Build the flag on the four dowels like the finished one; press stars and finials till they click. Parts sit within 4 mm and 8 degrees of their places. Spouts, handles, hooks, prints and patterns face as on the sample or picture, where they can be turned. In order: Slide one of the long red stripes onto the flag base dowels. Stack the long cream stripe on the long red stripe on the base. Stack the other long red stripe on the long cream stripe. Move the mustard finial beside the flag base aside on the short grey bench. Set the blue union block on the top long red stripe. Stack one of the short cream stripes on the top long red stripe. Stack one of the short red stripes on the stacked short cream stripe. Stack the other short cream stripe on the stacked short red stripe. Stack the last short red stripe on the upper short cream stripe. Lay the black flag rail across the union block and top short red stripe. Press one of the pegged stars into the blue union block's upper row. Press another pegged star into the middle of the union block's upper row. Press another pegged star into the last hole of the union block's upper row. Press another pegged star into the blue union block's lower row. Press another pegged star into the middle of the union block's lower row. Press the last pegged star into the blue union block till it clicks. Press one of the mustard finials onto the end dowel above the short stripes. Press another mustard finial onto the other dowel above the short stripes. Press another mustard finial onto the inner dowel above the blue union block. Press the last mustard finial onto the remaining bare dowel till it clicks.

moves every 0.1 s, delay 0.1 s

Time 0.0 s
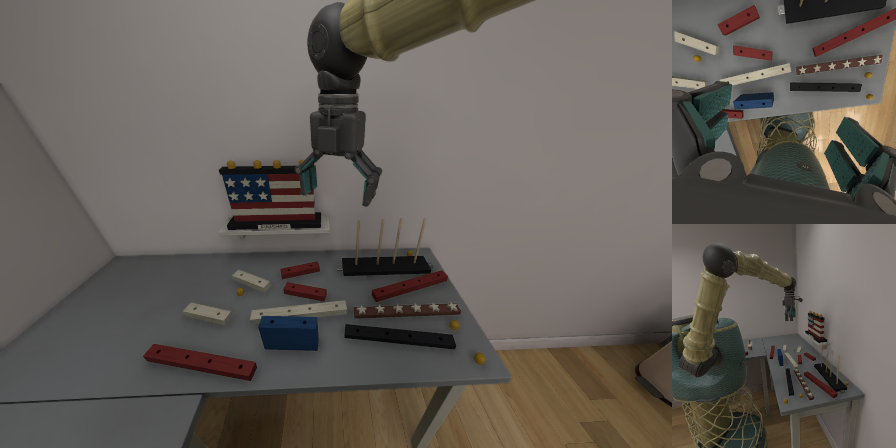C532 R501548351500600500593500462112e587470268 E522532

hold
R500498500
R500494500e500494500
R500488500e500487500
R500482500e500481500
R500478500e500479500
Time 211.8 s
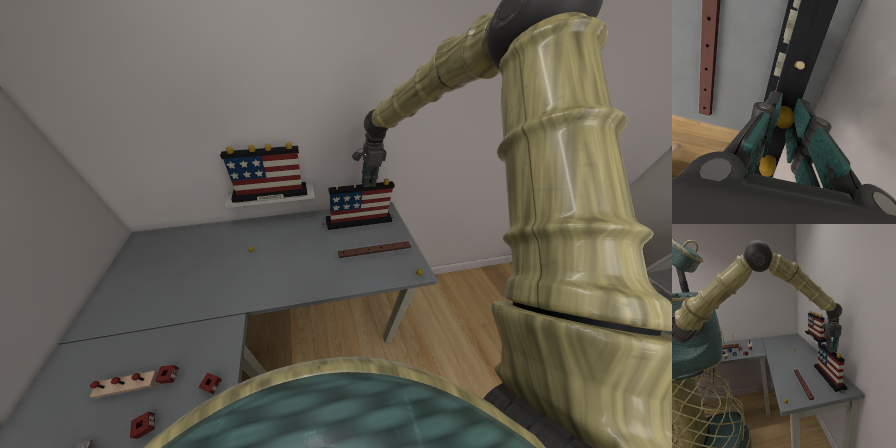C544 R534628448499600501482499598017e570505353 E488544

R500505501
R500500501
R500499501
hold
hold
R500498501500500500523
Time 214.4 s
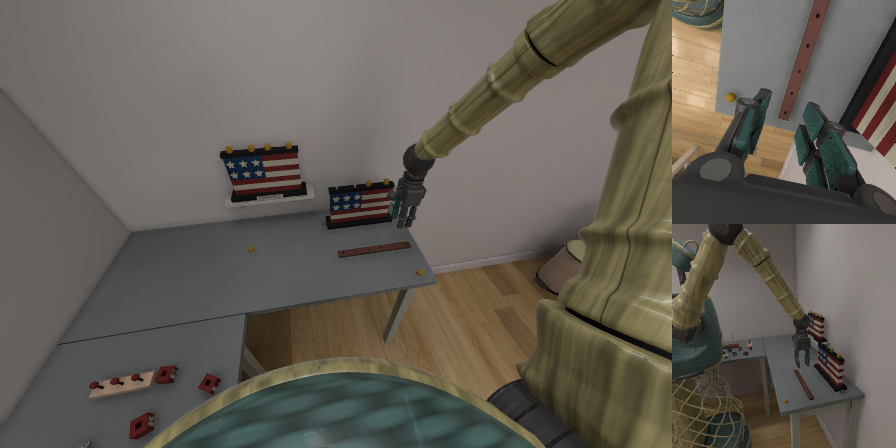C544 R559635397499600501482499598040e587483328 E488544

R524533469
R524535470
R523535471
R521535473
R520535475499500499500
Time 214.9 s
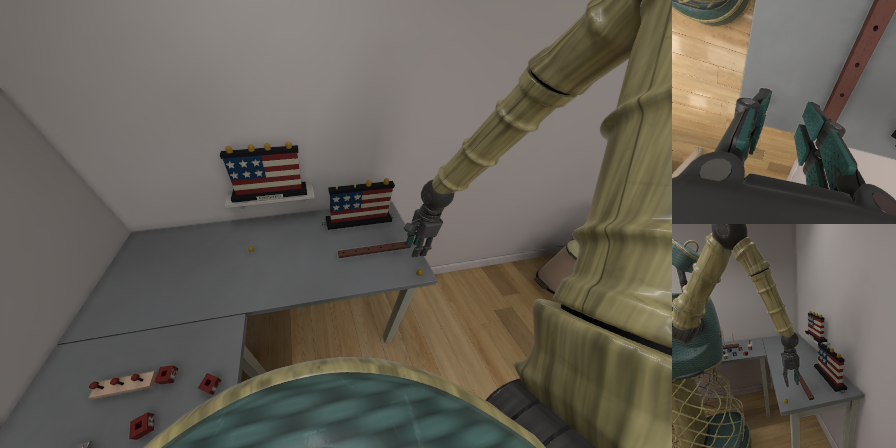C544 R573656379499600500482499598040e591488331 E488544

R516530480
R509522488
R504513494
hold
hold
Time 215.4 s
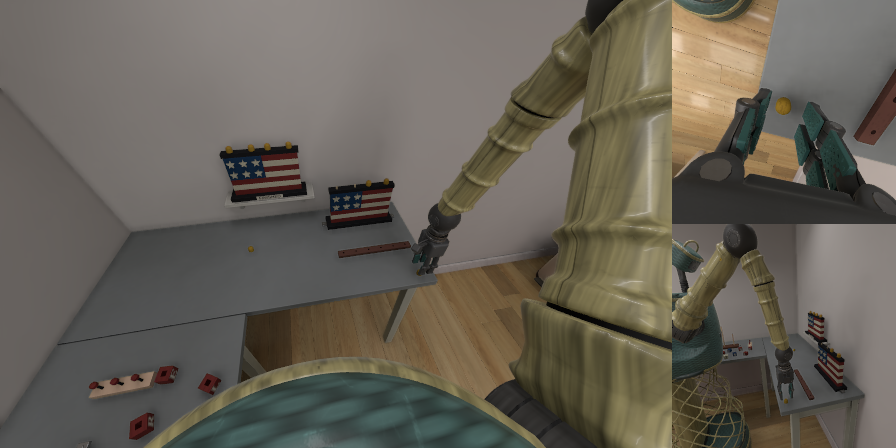C544 R580668371500600499482500598040e590495339 E488544

hold
hold
R499504500
R499509500
R500514500
R500517500
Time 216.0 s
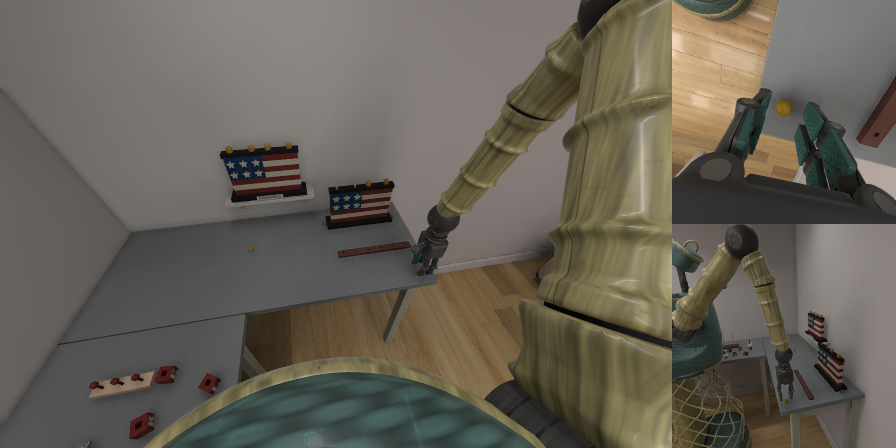C544 R579670371500600499482501598040e589497341 E488544

R500516500
R500511500
R500505500
hold
hold
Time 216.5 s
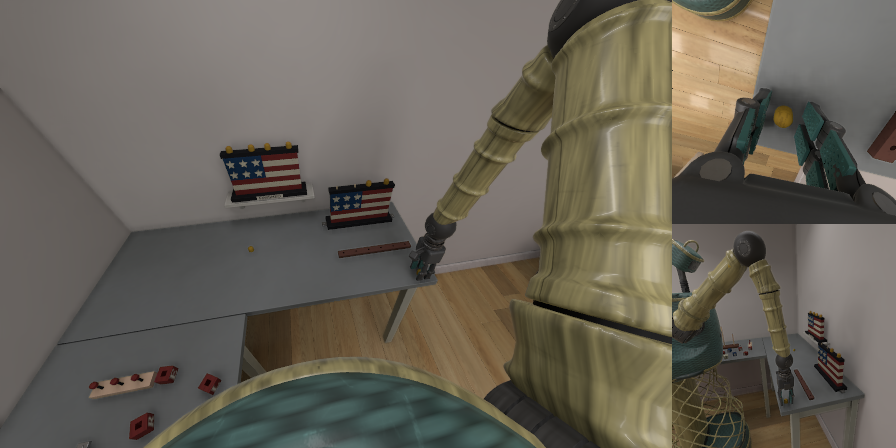C544 R580677371500600499482501598041e587502346 E488544

R499500499500500500460
hold
hold
hold
R500499500
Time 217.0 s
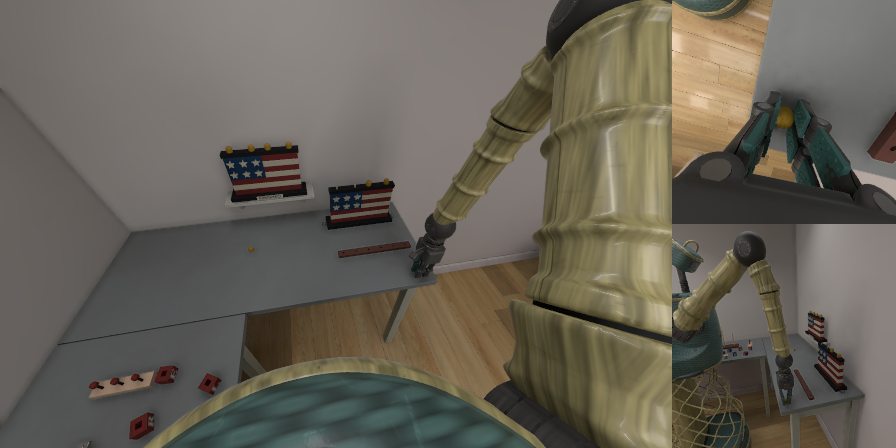C544 R579677371500600499482501598018e586502346 E488544

hold
R500498500
R499492500
R498484501
R493477507
R486473516
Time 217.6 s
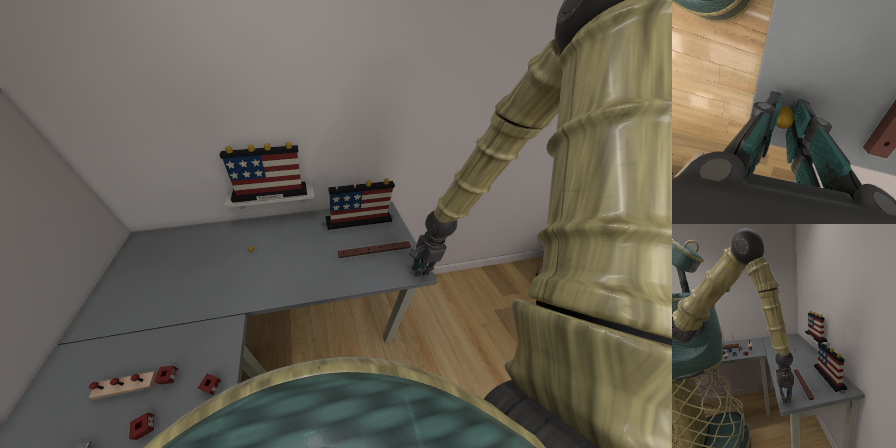C544 R579674371500600500482500598018e587499343 E488544

R478470525500500500500e495484488
R472469531e493486490
R469468534
R470468534
R471469534
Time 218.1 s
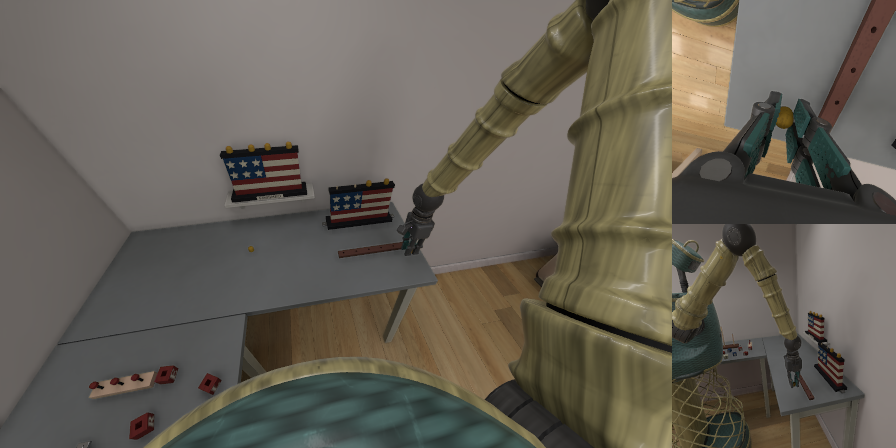C544 R567658385500600499482501598018e585491337 E488544

R470469535
R469468535
R469468534
R470468533
R471469534
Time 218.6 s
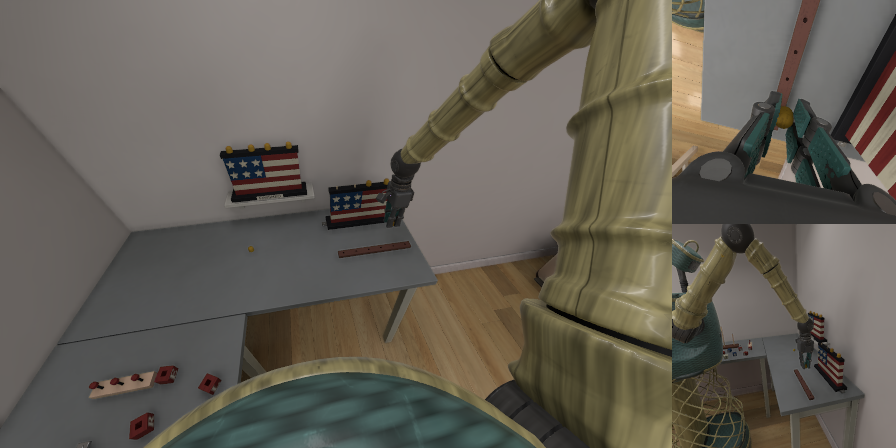C544 R551640404500600499482501598018e580488336 E488544

R470470535
R469473536
R467476538
R466479538
R465485539
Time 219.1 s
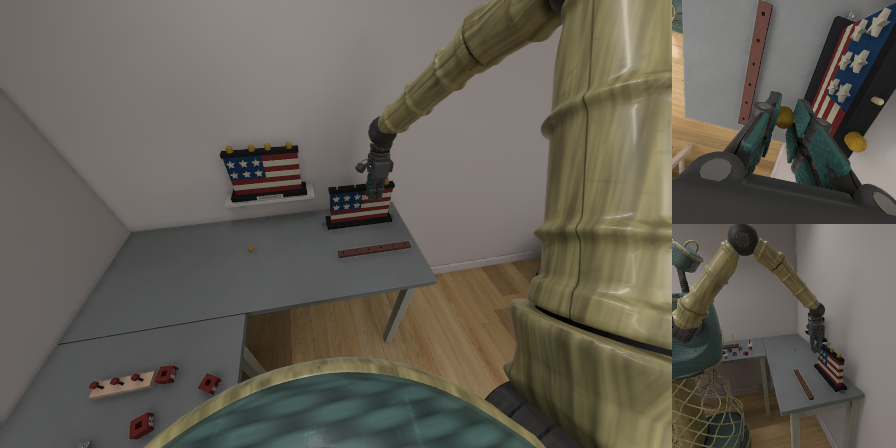C544 R534625424500600499482501598018e572490340 E488544

R465491540
R469498535
R477503527
R487503515
R496502505
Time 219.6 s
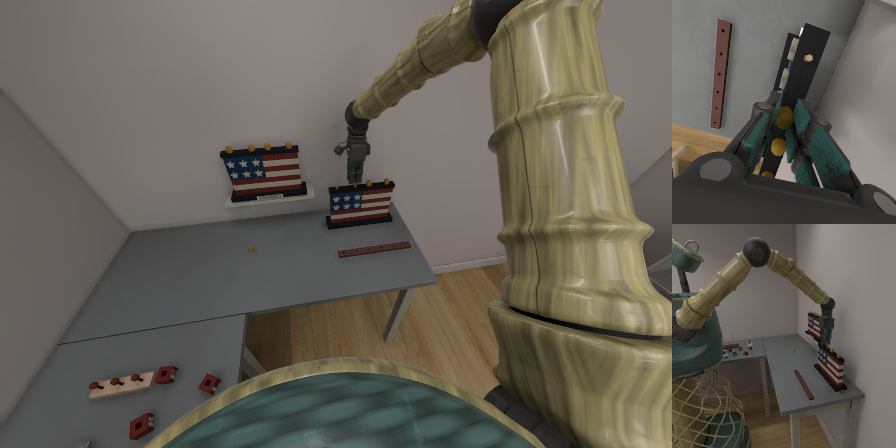C544 R517621442500600499482501598018e559500349 E488544

R500501500
hold
hold
R503502500
R507505500501500500500
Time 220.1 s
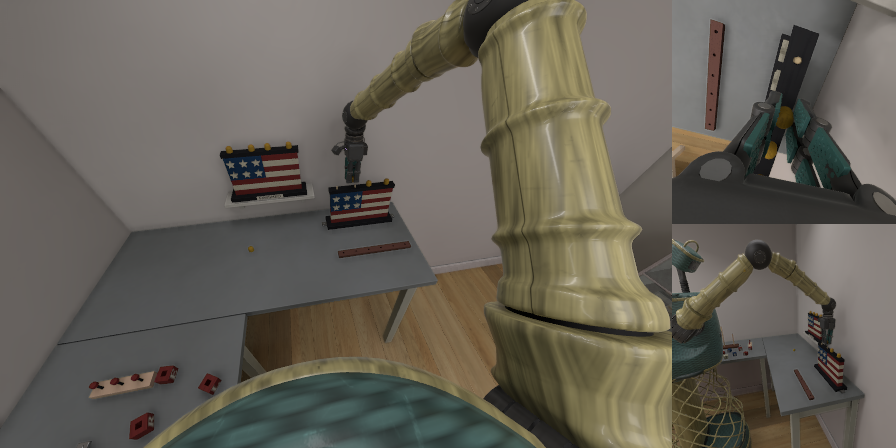C544 R516622444500600500482500598018e558501350 E488544

R509506501
R508506501
R505506500500500501500
R501506500
R500506500
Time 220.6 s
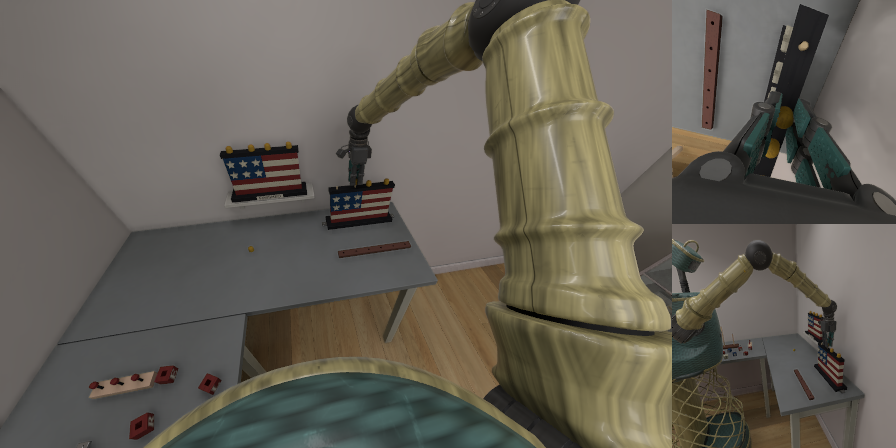C544 R520625444499600501482499598018e561502351 E488544

R500506500
R500506500
R500507500
hold
hold
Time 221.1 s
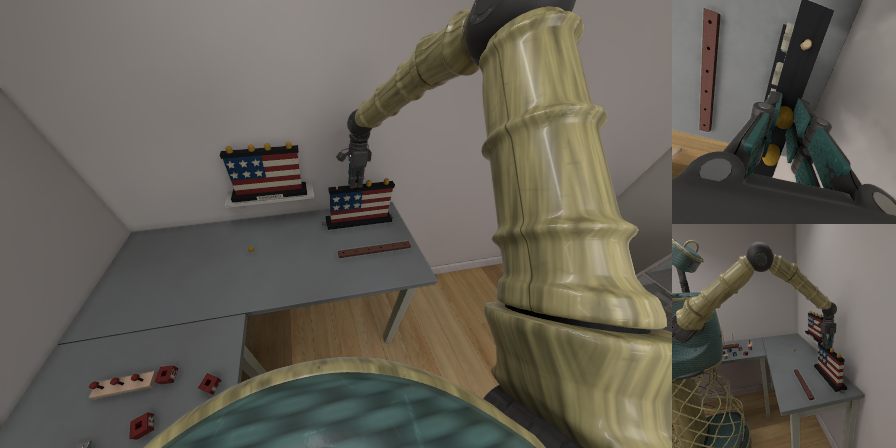C544 R520628444499600500482499598018e561504352 E488544

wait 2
R500501500
R500504500
R500509500
R500511500
R500512500
hold
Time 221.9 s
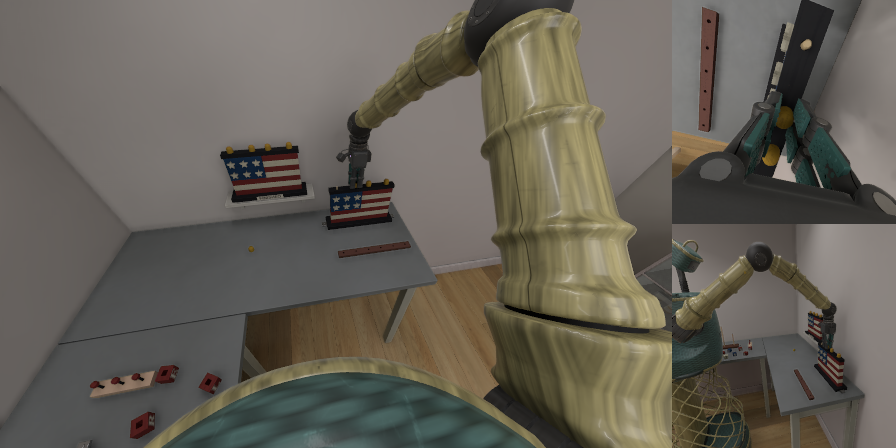C544 R520628445499600501482499598018e561504353 E488544

hold
hold
R500504500
R500499500
R500498500
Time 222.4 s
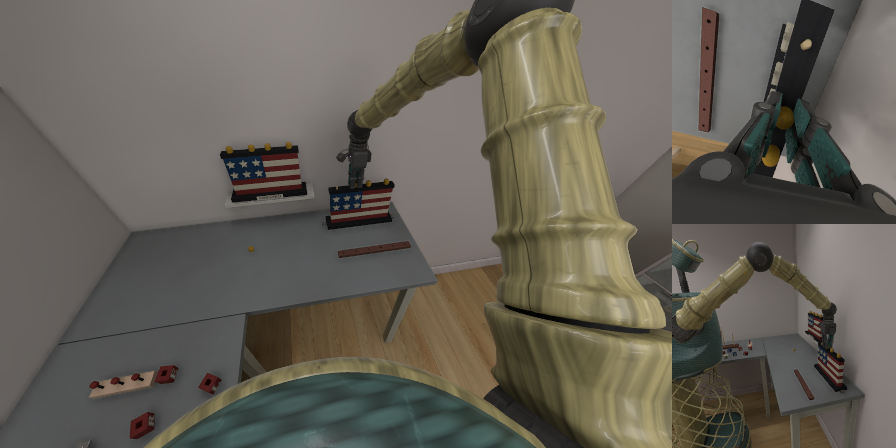C544 R520628445499600501482499598017e561504352 E488544

hold
hold
hold
R499499500500500500510
R500499500500500500509
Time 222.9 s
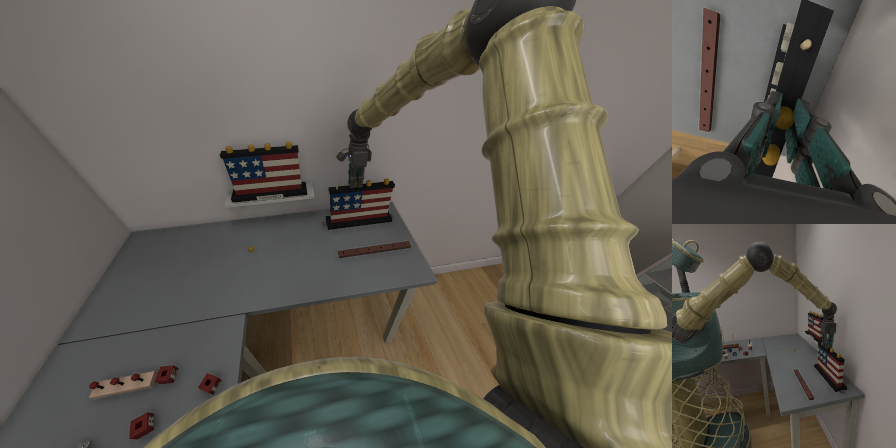C544 R520628444499600500482499598017e561504352 E488544

R500500500
hold
R499499500
R499494500
R500489499
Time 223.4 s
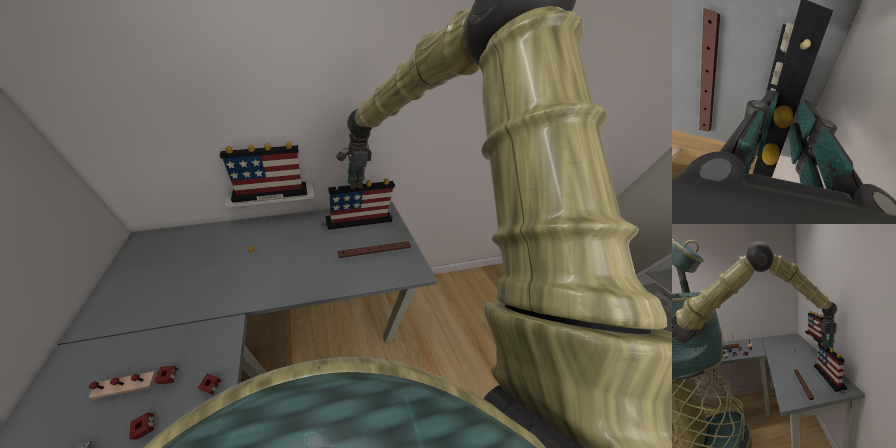C544 R520628445499600500482499598027e561504352 E488544

R500486499500500499500
R499487500
R499492500499500499500
hold
hold
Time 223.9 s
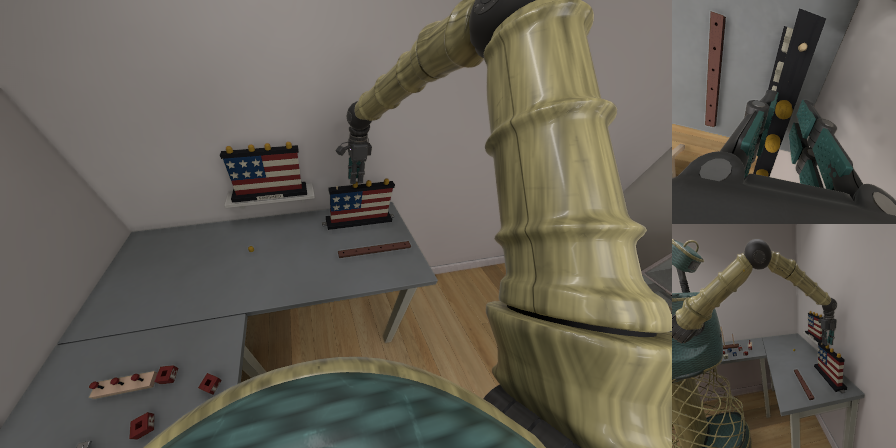C544 R520622444500600500482500598027e561501350 E488544

hold
hold
R499499500500500500474
hold
R500500500
hold
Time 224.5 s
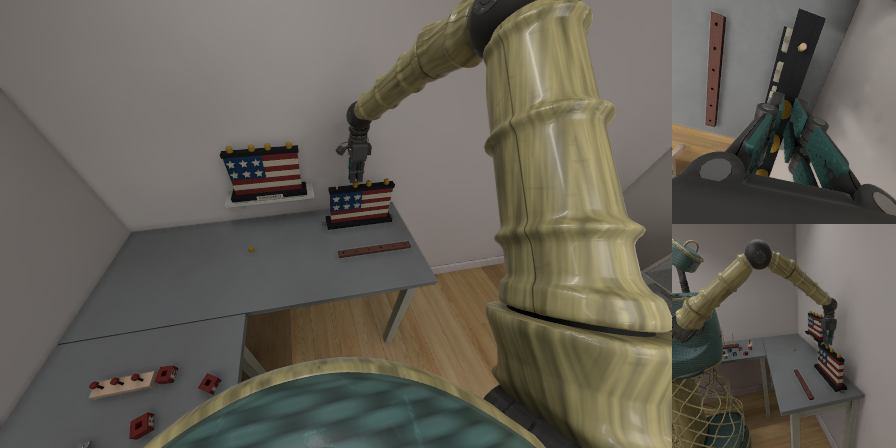C544 R520622445500600500482500598001e560501350 E488544

R500501499
R500504500
R500506500
R500506500
hold
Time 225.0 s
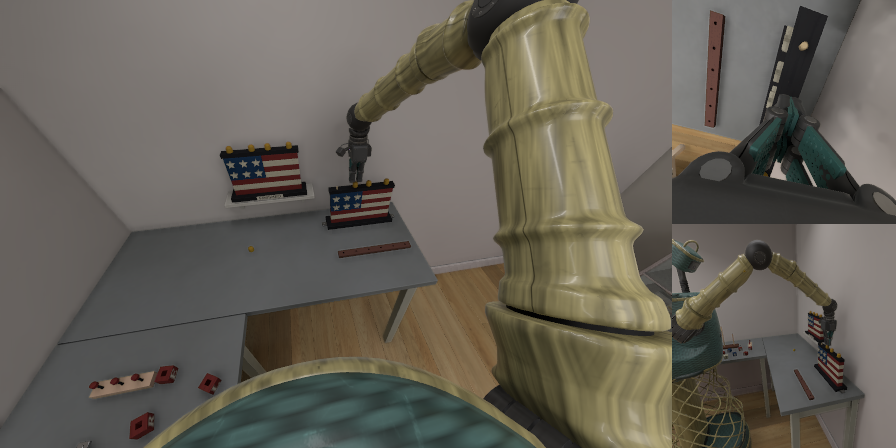C544 R520624445500600499482501598000e560502351 E488544

hold
hold
R499513500
R499523500
R500524499
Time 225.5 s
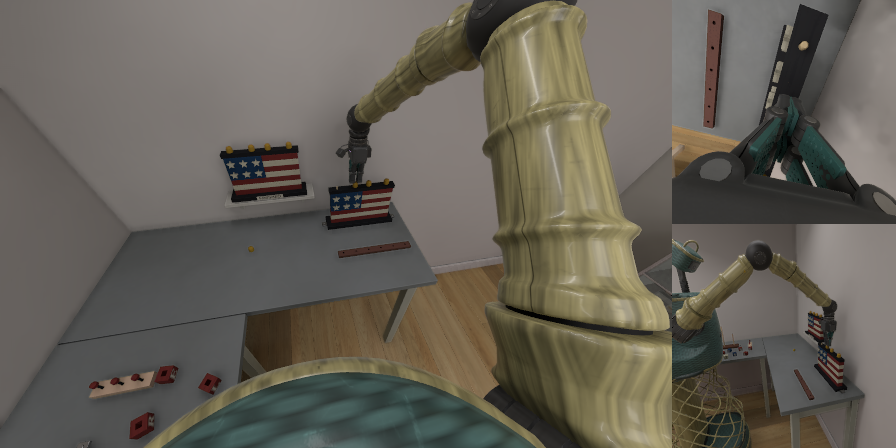C544 R520625445500600500482500598000e560503352 E488544

hold
hold
R500508500
R500495500
R500492500
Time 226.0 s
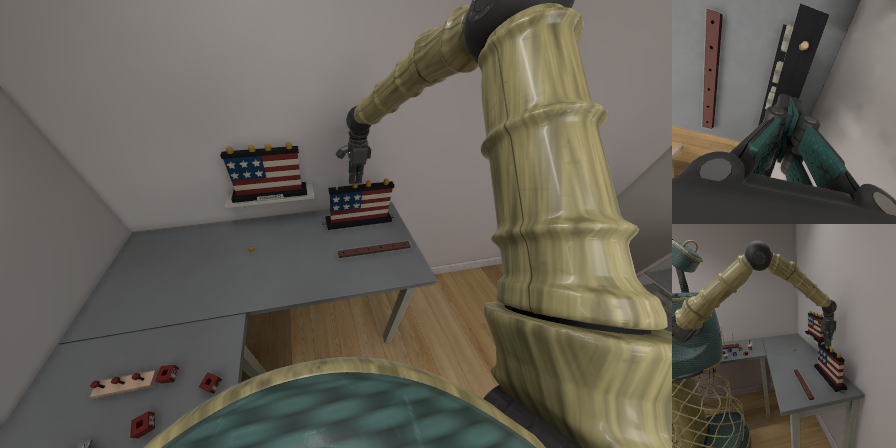C544 R520625445500600500482500598000e560503352 E488544

hold
hold
hold
hold
hold
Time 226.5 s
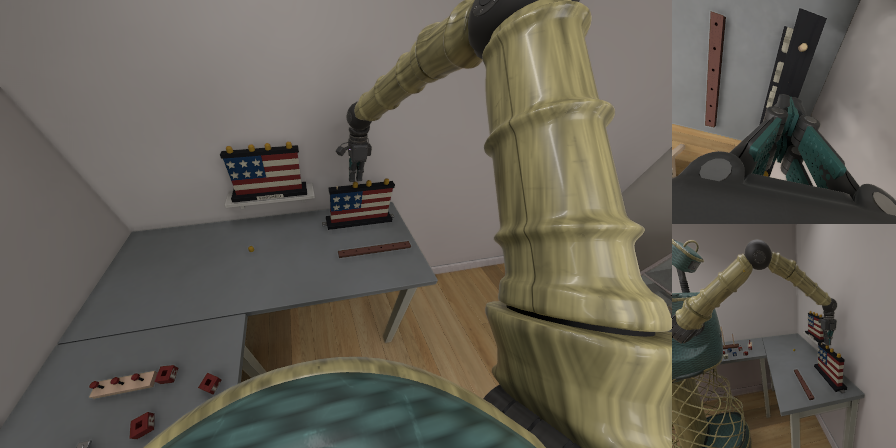C544 R520623445500600500482500598000e560502351 E488544

R500499499
hold
hold
hold
R500492500500499500540
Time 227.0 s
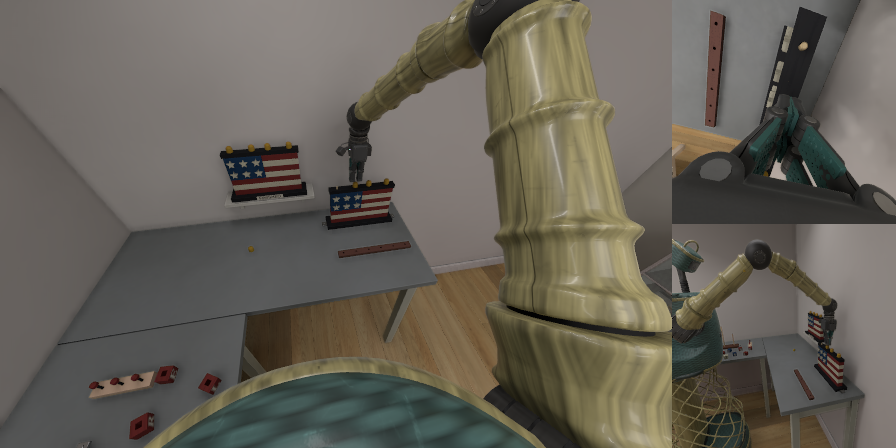C544 R520623444500600500482500598000e560502350 E488544

R498484499
R490480495500499500500
R480484491500498500500
R466494486500497500500
R455505482500497500500
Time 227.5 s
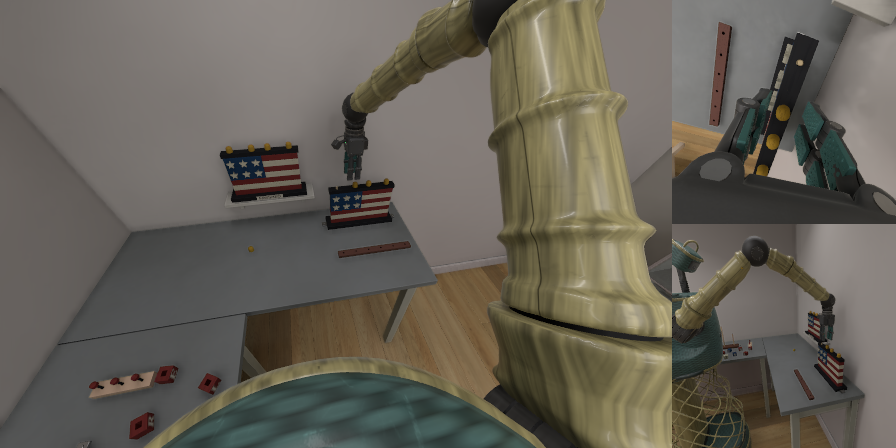C544 R514615442500600500480500598040e559498348 E488544

R451514480500497500500
R451518480500497500500
R452520480500497500500
R452520480500497500500
R452521480500497500500
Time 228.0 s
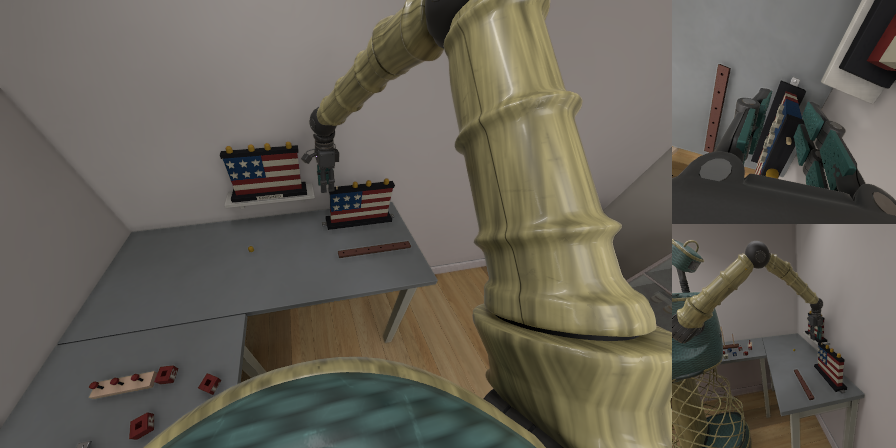C544 R488624431500600500474500597040e543498348 E488544

R452522479500497500500
R454522481500497500500
R453523481500497501500
R453525480500497501500
R454525481501497500500
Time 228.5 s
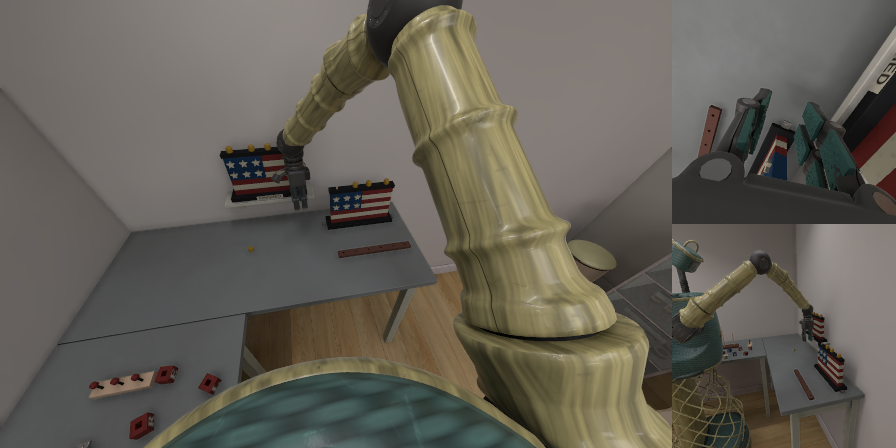C544 R462636421500600499469501595040e525503348 E488544

R454526481500497500500
R455526481500497501500
R456527481500497501500
R455526482501497500500
R455526481500497500500
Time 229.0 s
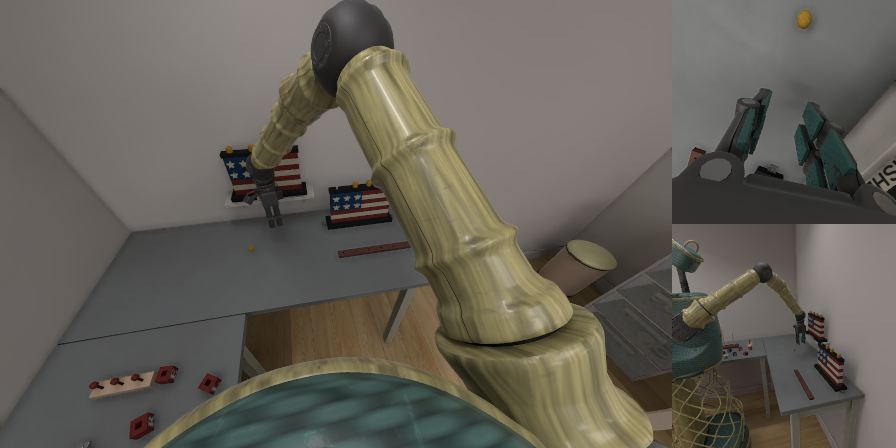C544 R437651410500600500463501593040e506513348 E488544

R455526481500497500500e473526500
R457528482500497501500e478530504
R462527484500497501500e486532508
R473522489e492527508
R485516494501499501500e498518507
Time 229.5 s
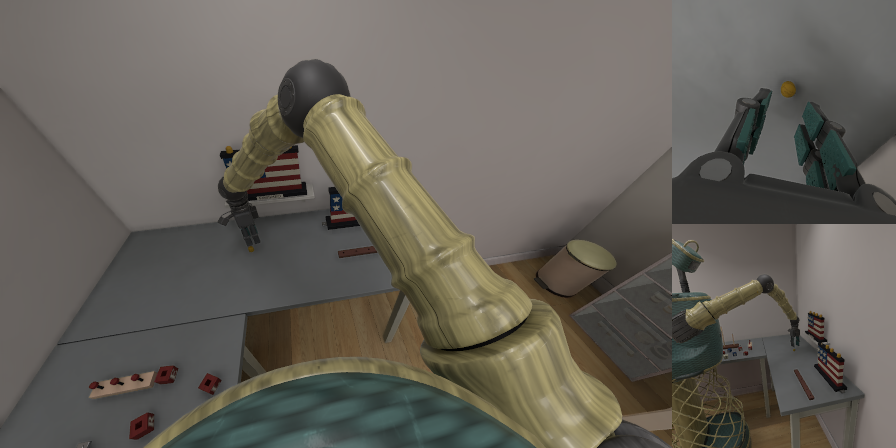C544 R415665401501600499458501591040e492529349 E488544

R494508498e501509505
Re501503502
R500499500500500500500
R500500499
hold
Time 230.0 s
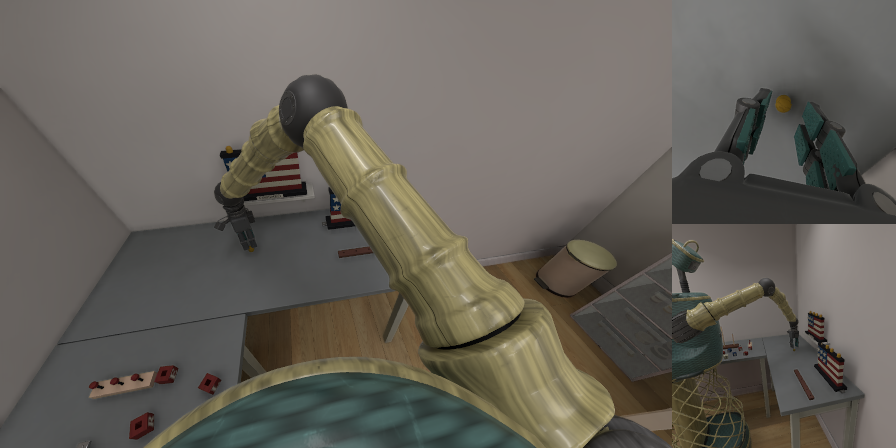C544 R412669400500600500457500590040e491534351 E488544

R500504500
R500509499
R499516498
R499519498e501516507
R499517499e506516509
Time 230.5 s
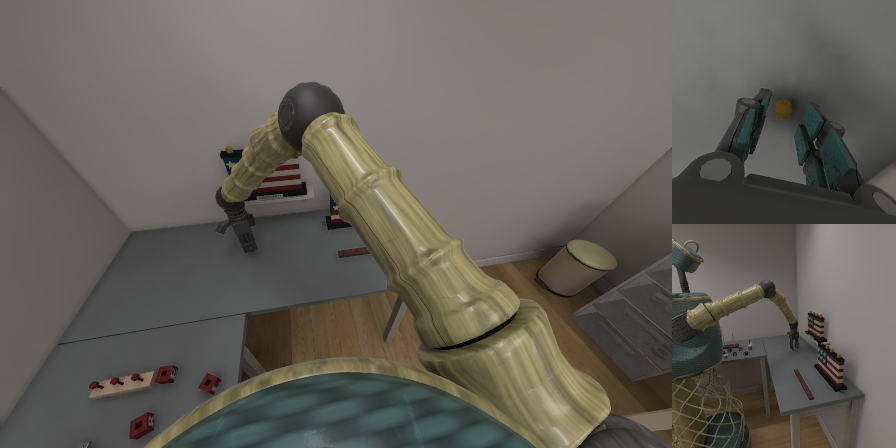C544 R412674400500600500457500590040e490537352 E488544

R500512500e505512507
R500506500
R500501500
hold
hold
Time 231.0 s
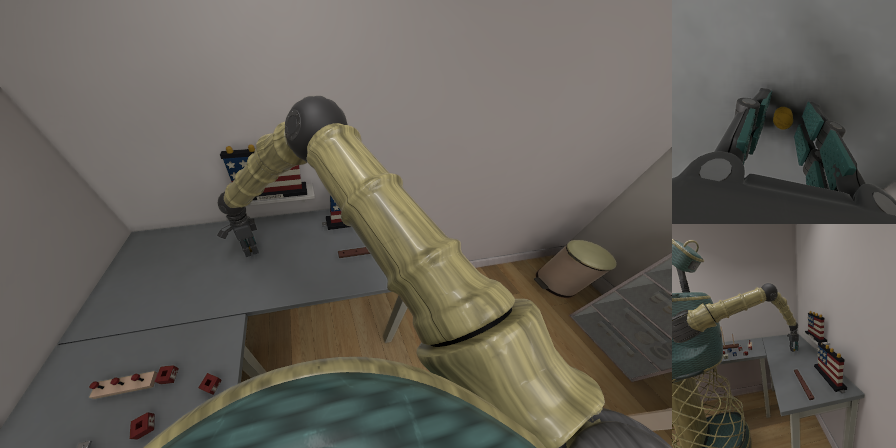C544 R412678399500600500457500590040e492542354 E488544

R501500500500500500460
hold
hold
hold
R500498500
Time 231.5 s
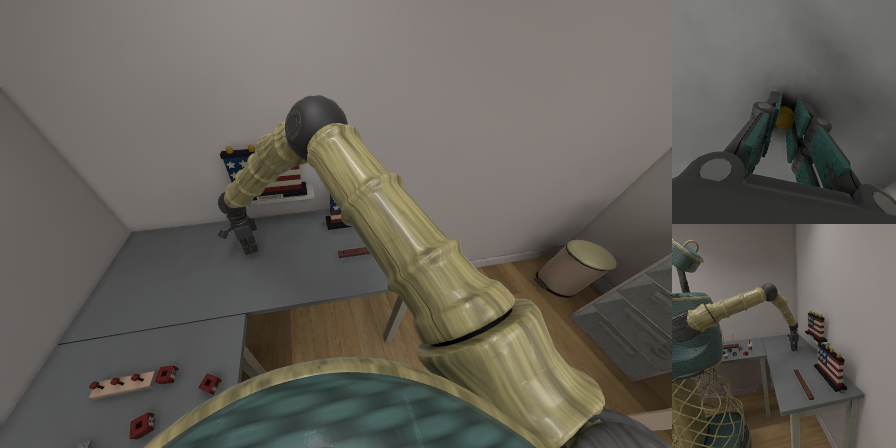C544 R412678399500600500457500590018e492542354 E488544

R500492500
R501485500
R508479502500501500500
R516475504
R527472506500502500500
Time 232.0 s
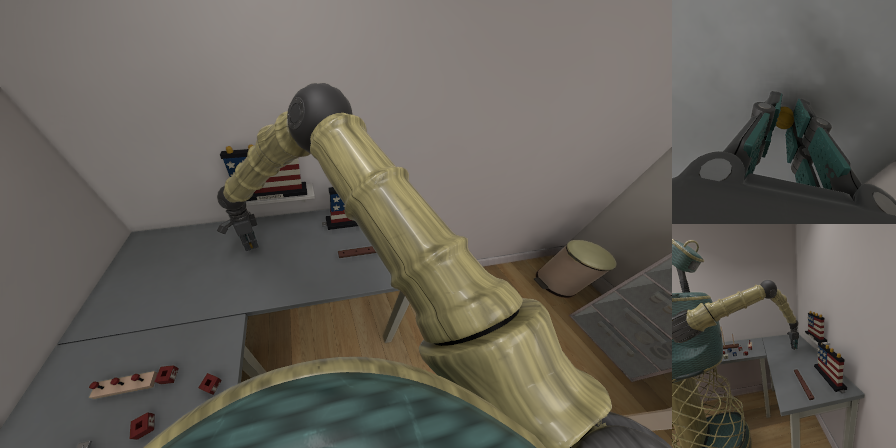C544 R414671400500600500458500591017e494537354 E488544

R536470508500503500500
R540469509499503500500
R541469509499503500500
R541468510499504499500
R540468509500504499500
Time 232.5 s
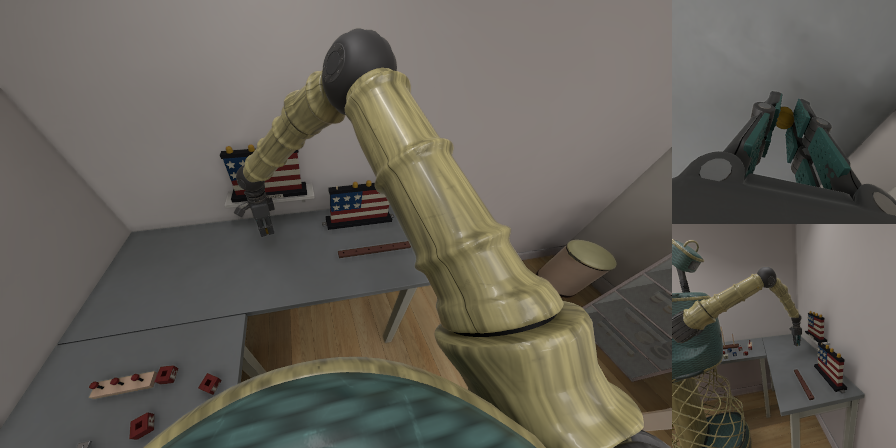C544 R434655405499600500463500593017e510521354 E488544

R540469509500503499500e537476498
R541469510500503500500e539477497
R541469510499503500500
R540469510499503500500
R540470511499504499500
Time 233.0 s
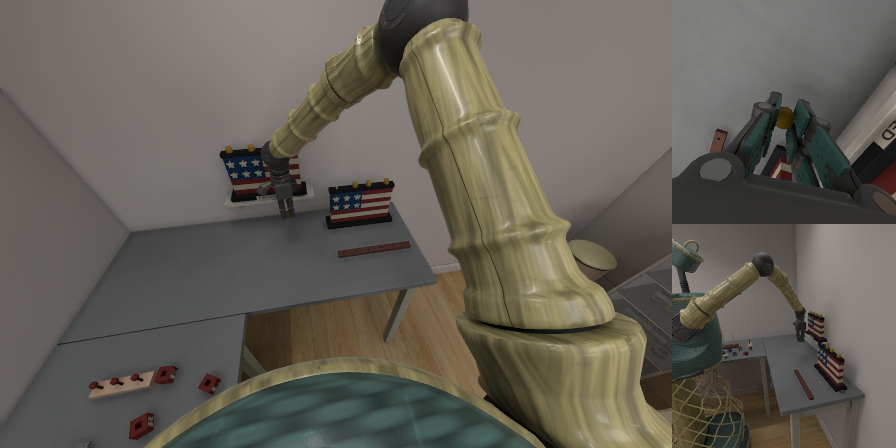C544 R456637410499600500469500595017e529506351 E488544

R541471514500504499500
R541475518500504500500
R540478522500503500500
R539483528500503499500
R538487532500504499500
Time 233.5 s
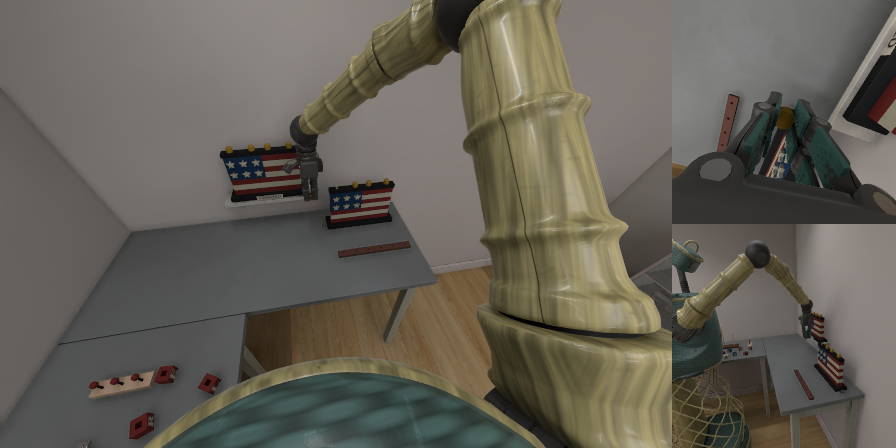C544 R478623420499600500475500597017e547498348 E488544

R535493536500504500500
R532497538500503500500
R526501533500503499500e512517512
R518504525e508514510
R509503513501501500500
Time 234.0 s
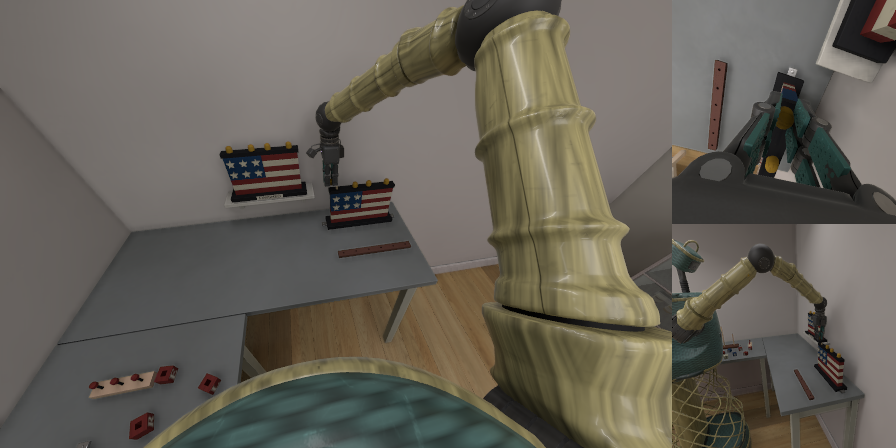C544 R496621438500600499482501598017e558505353 E488544

R502502504
hold
R499500499
hold
hold
hold
